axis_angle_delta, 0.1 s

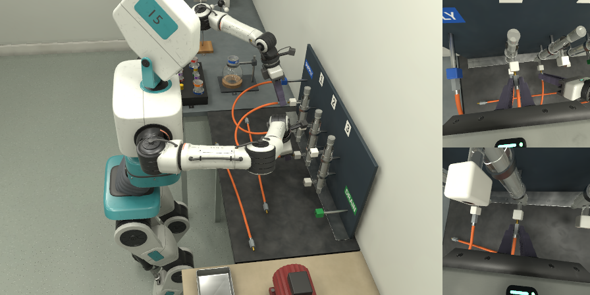R 559 30 83, 30 32 -90, 0 -94 -33, 17. L 558 184 232, 30 -16 -94, 0 -99 17, 17. Base. Camera 82 -1235 1300, 12 73 -67, 99 -14 3

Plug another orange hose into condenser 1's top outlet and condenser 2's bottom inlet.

right position: 0.4 0.0 0.0; rotation: 0.23 -0.92 -0.33 0.2; gripper: 0.0
left position: 1.3 0.0 0.1; rotation: 0.04 -1.00 0.00 1.1; gripper: 0.0
base: 0.0 0.0 0.0
